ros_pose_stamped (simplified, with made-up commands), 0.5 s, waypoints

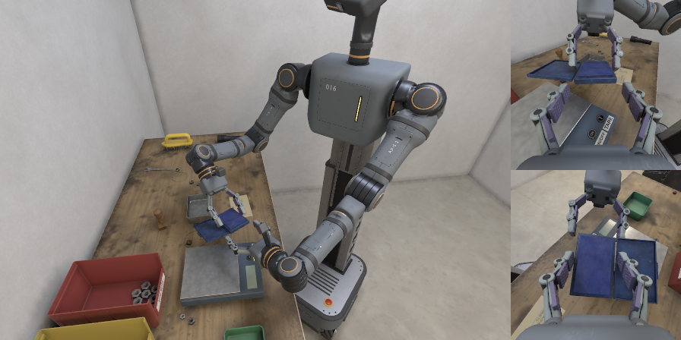R 519 -152 132, 20 77 -61, 98 -20 7, 76. L 534 -89 117, -26 -94 -23, -97 26 3, 89. Camera 935 306 766, -62 -52 -59, -63 78 -3
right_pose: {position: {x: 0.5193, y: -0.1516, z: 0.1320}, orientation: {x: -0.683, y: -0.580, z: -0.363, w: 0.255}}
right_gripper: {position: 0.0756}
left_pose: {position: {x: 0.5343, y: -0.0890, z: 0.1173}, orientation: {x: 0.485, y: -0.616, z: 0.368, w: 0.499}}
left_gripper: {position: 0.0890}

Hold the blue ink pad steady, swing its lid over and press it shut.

right_pose: {position: {x: 0.5182, y: -0.1520, z: 0.1323}, orientation: {x: -0.684, y: -0.579, z: -0.362, w: 0.256}}
right_gripper: {position: 0.0620}
left_pose: {position: {x: 0.5318, y: -0.0987, z: 0.1153}, orientation: {x: 0.486, y: -0.616, z: 0.369, w: 0.498}}
